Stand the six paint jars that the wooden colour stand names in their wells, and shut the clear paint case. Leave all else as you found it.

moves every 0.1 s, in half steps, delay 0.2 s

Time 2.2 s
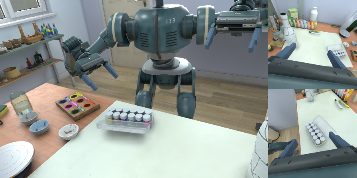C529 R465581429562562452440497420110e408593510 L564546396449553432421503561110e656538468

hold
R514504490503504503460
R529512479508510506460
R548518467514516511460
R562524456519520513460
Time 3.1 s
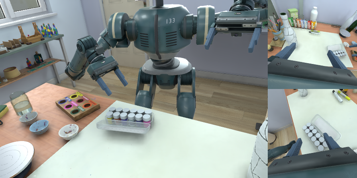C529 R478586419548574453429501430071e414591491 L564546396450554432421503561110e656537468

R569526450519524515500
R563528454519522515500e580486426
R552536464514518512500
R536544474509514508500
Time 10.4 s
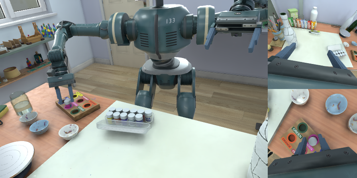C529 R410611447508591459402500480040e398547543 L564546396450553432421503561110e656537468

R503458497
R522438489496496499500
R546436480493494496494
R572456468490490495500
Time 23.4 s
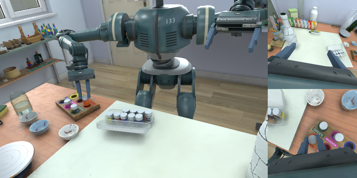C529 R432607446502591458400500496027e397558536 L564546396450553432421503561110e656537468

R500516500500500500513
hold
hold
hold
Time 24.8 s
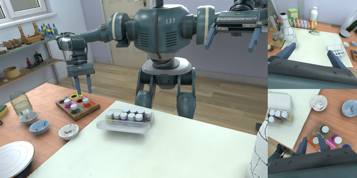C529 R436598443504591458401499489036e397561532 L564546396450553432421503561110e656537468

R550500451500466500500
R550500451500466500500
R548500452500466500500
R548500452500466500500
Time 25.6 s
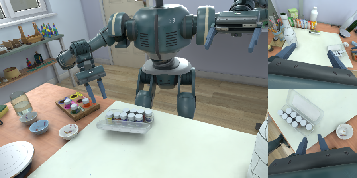C529 R458597421526591467421500439036e406579496 L564546396450553432421503561110e656537468

R527530473498480501500
R516536485
R507532494500496500500
R499518498
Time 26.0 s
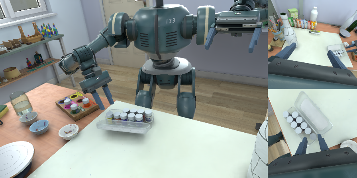C529 R464601415531591471431500427036e410581489 L564546396450553432421503561110e656537468

hold
hold
hold
hold
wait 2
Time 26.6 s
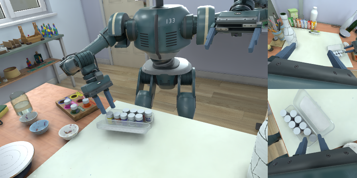C529 R464605415531591471432500427036e410582489 L564546396450553432421503561110e656537468

R501500502
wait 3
R500504500500496500500
R502508499500490500500
R502514499500490500500
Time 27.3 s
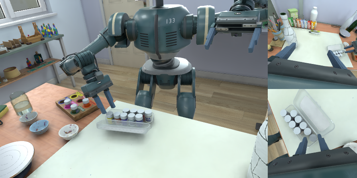C529 R464605415531591471432500427036e410582490 L564546396449553432421503561110e656537468

R502518499500492500500
R502520499
R502520499
R500514500
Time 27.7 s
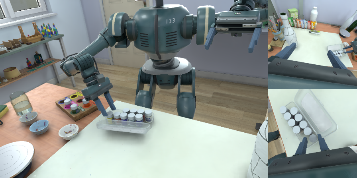C529 R465608415533591474437500422036e410583490 L564546396450553432421503561110e656537468

hold
hold
R500500500500500500488
hold
hold
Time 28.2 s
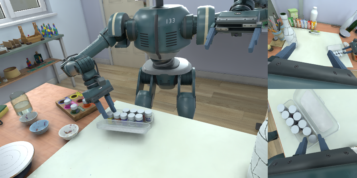C529 R465610415533591474437500422036e411584490 L564546396450553432421503561110e656537468

hold
R500500500500500500494
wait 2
R500478500
R500454500
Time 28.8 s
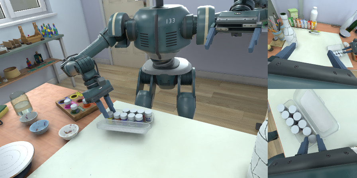C529 R465610415533591474437500422027e411584490 L564546396450553432421503561110e656537468

R500430500
R495420506500502500500
R475434526500512500500
R450456550500522500500
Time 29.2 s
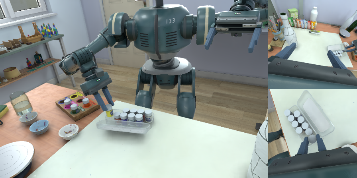C529 R465599415533591473437500422027e410581488 L564546396450553432421503561110e656537468

R435480568499528498500
R428496574500532500500
R425502577500534500500
R425504577502534499500
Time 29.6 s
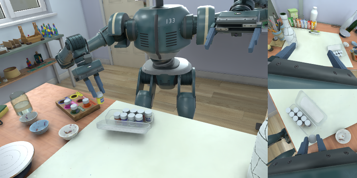C529 R454591426528590468425500434027e404576498 L564546396449553432421503561110e656538468

R423504577502534499500
R423504577500532500500
R425502577500532500500
R426500574500532500500e536350625
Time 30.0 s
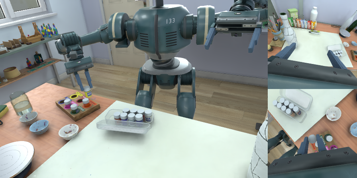C529 R438592443519590462411500455027e397565525 L564546396449553432421502561110e656538468

R425500577502534499500e554364611
R423502577500534500500e565396591
R426510574501532502500
R436520565501528502500
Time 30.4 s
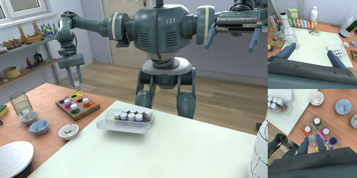C529 R422593459510591459403501478027e403536552 L564546396449553432421502561110e656538468

R457538544500520500500
R476552524500510500500
R490552509
R499538502
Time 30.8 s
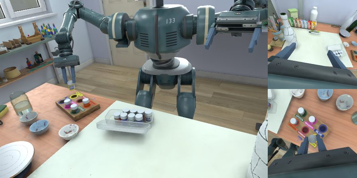C529 R411599471502590457400500495027e414524565 L564546396449553432421502561110e656537468

R500522500
hold
hold
hold
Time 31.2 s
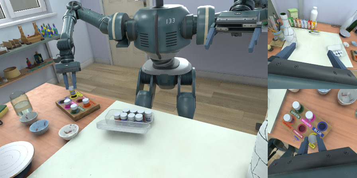C529 R410606471502590457400500496027e412525563 L564546396449553432421503561110e656537468

hold
R500510500
R500522500500502500500
R500526500
R500522500500500500513
R500514500
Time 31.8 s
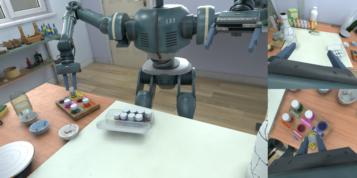C529 R410608471502591458400500496027e411525562 L564546396450553432421503561110e656537468

hold
hold
hold
hold
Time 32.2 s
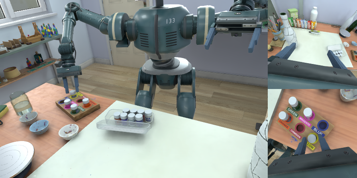C529 R410611471502591458400500496040e410526561 L564546396450553432421503561110e656537468

R500478500
R503454497
R520438483500498500500
R542436466500492500492
R565458451502488499500
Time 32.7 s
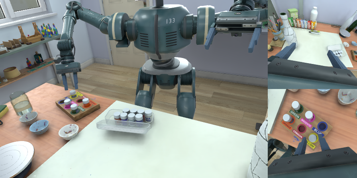C529 R412603470502590457400500496040e412525563 L564546396449553432421503561110e656537468

R580484438502488499500
R584500433500486500500
R586502432498486501500
R584500433498486499500
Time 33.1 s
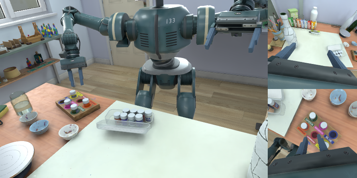C529 R427597458505591459401500486032e403535551 L564546396450553432421503561110e656537468

R582500433499486498500e476660373
R584500433500486500500e501632358
R589498434501486502500
R589500434500486500500
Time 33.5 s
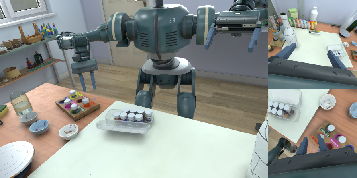C529 R443597445510591459402500478032e397561533 L564546396450554432421503561110e656537468

R589500434500486500500
R589500434500484500500
R588500432500484500500
R586500432498486501500
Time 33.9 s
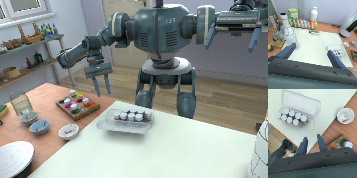C529 R461597431513591460405500468032e403578503 L564546396450553432421503561110e656537468

R587500434498486499500
R587500434499486498500
R583502435500486500500
R571512445498488501500
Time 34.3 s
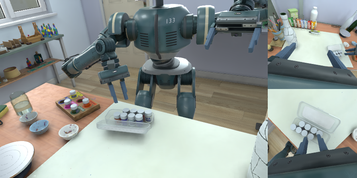C529 R480597416518591462409500458032e416582480 L564546396450553432421503561110e656537468

R554526459498492499500
R532536476499494498500
R514534490
R501522498
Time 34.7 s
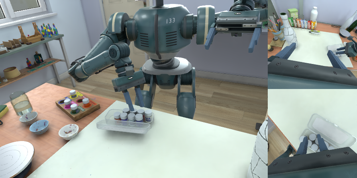C529 R494601406520591463413500451032e428582468 L564546396450554432421503561110e656537468

hold
hold
hold
hold
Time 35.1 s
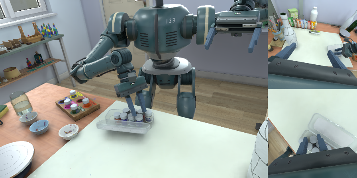C529 R494605405521591464413500451032e429584468 L564546396450553432421503561110e656537468

R499510498
R499520496
R499524498
R500522500
hold
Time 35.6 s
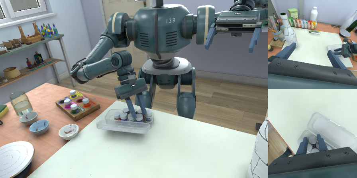C529 R494607404521591464413500451032e429585469 L564546396450553432421503561110e656537468

hold
R499500498
R500502500500500500492
R500500500
hold
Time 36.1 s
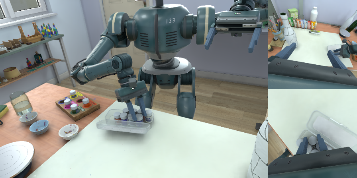C529 R494610404521591464413500451032e429586470 L564546396450553432421503561110e656537468

R500500500500500500494
hold
hold
R500480500
R500456500
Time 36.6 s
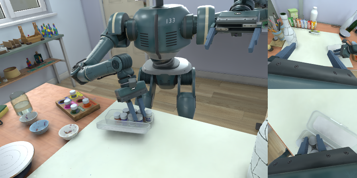C529 R494610404521591464413500451027e429586470 L564546396450553432421503561110e656537468

R498432501
R494422502
R472432517500504500500
R445454533500508500500
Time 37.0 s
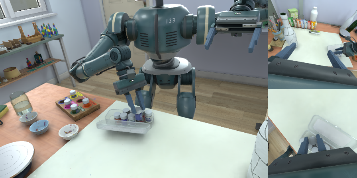C529 R494599404521591463413500451027e429583467 L564546396450553432421503561110e656537468

R422478545500512500500
R411494550500514500500
R407502551500512500500
R409502551502512499500
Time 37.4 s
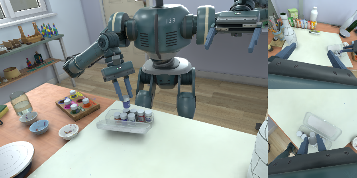C529 R481591412518590462410500457027e421578472 L564546396449553432421503561110e656537468

R407502551502514499500
R407502553500514500500
R407502553501512502500
R407502553501512502500
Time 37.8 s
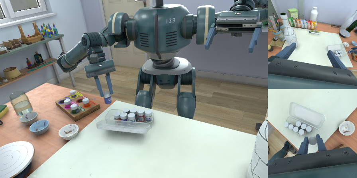C529 R461591423515590460406500466027e408577489 L564546396449553432421502561110e656537468

R407502551502514499500
R407502553502514499500
R407502553500514500500
R407502553500512500500
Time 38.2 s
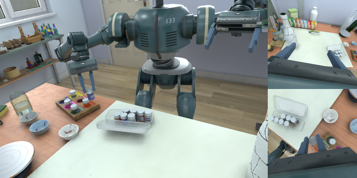C529 R439592436511591459403500476027e398569519 L564546396449553432421502561110e656537468

R405502554500512500500
R407500551500514500500
R407500553500514500500
R407502553500514500500
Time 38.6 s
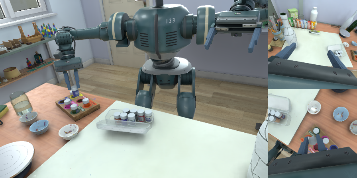C529 R422592446507591458401500484027e397554538 L564546396449553432421502561110e656537468

R414512549501512502500
R429524540501510502500
R452542527500508500500
R475554514
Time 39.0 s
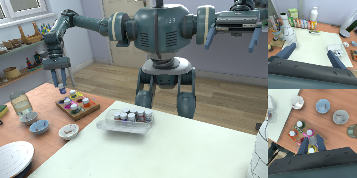C529 R404594456503591458400500493027e404534553 L564546396449553432421503561110e656537468

R492550507
R499538502
R500520500
hold
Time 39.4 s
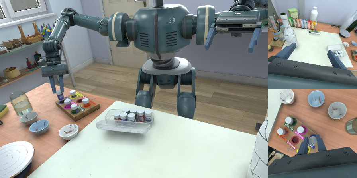C529 R399604459502591458400500495027e405532554 L564546396450553432421503561110e656537468

hold
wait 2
R502510501
R502522501
R500528500
